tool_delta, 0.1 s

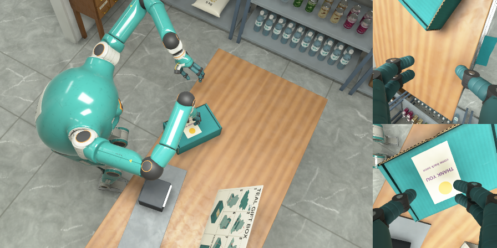R 58 1426 720, 5 99 9, 99 -6 11, 55, tips 0 -36 145, 12 35 146, -12 38 147. L 92 1391 941, 48 85 -23, -76 53 37, 60, tips 0 39 145, 12 -37 147, -12 -38 146. Base. Camera 1572, 4 89 45, 100 -4 0

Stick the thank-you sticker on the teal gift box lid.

R461473476492500492505t500498500i500504500m500500500 L501500500500500500501t500500500i500500500m500499500 B500500500
